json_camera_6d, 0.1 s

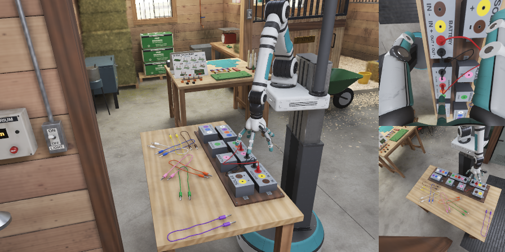R 335 90 1446, 5 91 42, -73 -25 64, 158, tips 0 -90 146, 113 -37 129, 53 72 146, -53 72 146, -113 -36 129. Base. Camera 891, -5 -91 -42
{"arm": {"position": [0.335, 0.090, 1.446], "rotation": [-0.685, 0.340, -0.645, -0.727, -0.255, 0.637], "gripper": 0.158, "thumb": [0.000, -0.090, 0.146], "index": [0.113, -0.037, 0.129], "middle": [0.053, 0.072, 0.146], "ring": [-0.053, 0.072, 0.146], "little": [-0.113, -0.036, 0.129]}, "base": [0.000, 0.000, 0.000]}

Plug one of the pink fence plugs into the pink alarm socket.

{"arm": {"position": [0.336, 0.089, 1.446], "rotation": [-0.685, 0.340, -0.645, -0.727, -0.255, 0.637], "gripper": 0.158, "thumb": [0.000, -0.090, 0.146], "index": [0.113, -0.037, 0.129], "middle": [0.053, 0.073, 0.146], "ring": [-0.053, 0.073, 0.146], "little": [-0.113, -0.036, 0.129]}, "base": [0.004, 0.001, 0.000]}
